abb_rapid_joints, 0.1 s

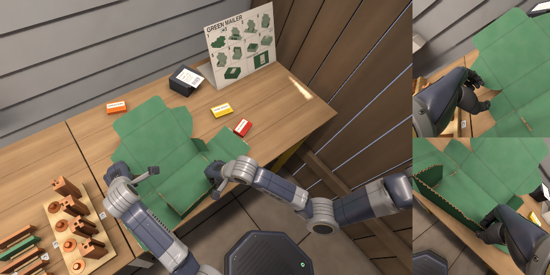R joints -53 34 26 77 -24 -84 20, 484 65 46, -21 -2 -98, 97 10 -21, 0, tips 14 39 125, 19 52 126, 4 52 124, -12 50 122, -27 50 110. L joints 28 51 -26 57 36 -65 -9, 683 292 118, 6 -17 -98, -99 7 -7, 42, tips 15 -19 125, 21 -75 125, 4 -75 125, -13 -75 121, -27 -78 110. Torso joints 622. Base. Camera 330 335 896, 33 -39 -86, -67 -74 7
T_ROB_R: MoveAbsJ [-53.4,34.2,25.8,76.7,-23.6,-84.2,20.2], vmax, fine, tool0;
T_ROB_R: g_MoveTo 0.0;
T_ROB_R: Set_thumb [14.2,39.3,124.5];
T_ROB_R: Set_index [18.6,51.9,125.8];
T_ROB_R: Set_middle [4.5,51.9,123.9];
T_ROB_R: Set_ring [-12.1,49.7,121.8];
T_ROB_R: Set_little [-27.2,49.5,109.5];
T_ROB_L: MoveAbsJ [28.5,51.1,-25.5,57.0,36.5,-65.1,-9.5], vmax, fine, tool0;
T_ROB_L: g_MoveTo 41.5;
T_ROB_L: Set_thumb [15.4,-18.5,124.7];
T_ROB_L: Set_index [20.5,-75.4,125.3];
T_ROB_L: Set_middle [3.9,-74.7,125.0];
T_ROB_L: Set_ring [-12.6,-75.4,121.3];
T_ROB_L: Set_little [-27.5,-77.7,109.6];
Set_torso [621.7];
Set_base [0.0,0.0,0.0];

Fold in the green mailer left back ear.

T_ROB_R: MoveAbsJ [-53.4,33.8,25.9,76.5,-23.7,-83.8,20.5], vmax, fine, tool0;
T_ROB_R: Set_thumb [16.5,68.5,111.4];
T_ROB_R: Set_index [19.6,34.0,117.8];
T_ROB_R: Set_middle [4.7,48.7,122.6];
T_ROB_R: Set_ring [-11.6,45.1,119.8];
T_ROB_R: Set_little [-27.1,49.5,109.5];
T_ROB_L: MoveAbsJ [25.4,57.0,-23.2,44.3,34.6,-56.7,-5.6], vmax, fine, tool0;
T_ROB_L: g_MoveTo 41.7;
T_ROB_L: Set_thumb [15.5,-18.2,123.9];
T_ROB_L: Set_little [-27.4,-77.8,109.6];
Set_base [0.1,0.2,0.0];
